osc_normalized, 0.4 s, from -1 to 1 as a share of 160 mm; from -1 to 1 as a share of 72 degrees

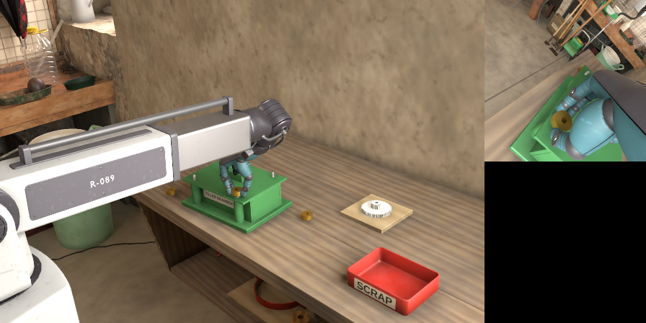R 670 -14 106, 2 -1 -100, -3 100 -1, 22, tips 16 29 121, 23 66 123, 6 66 123, -8 29 65, -17 31 57. Base. Camera -258 -791 743, 70 57 -42, 60 -79 -7

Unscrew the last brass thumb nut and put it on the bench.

[-0.019, -0.069, 0.132, 0.001, 0.003, 0.044, 0.85, 0.000, 0.000, 0.000, 0.000, 0.000, 0.000, 0.000, 0.000, 0.000, 0.001, 0.001, -0.015, 0.000, 0.000, 0.000, 0.000, 0.000, 0.000]
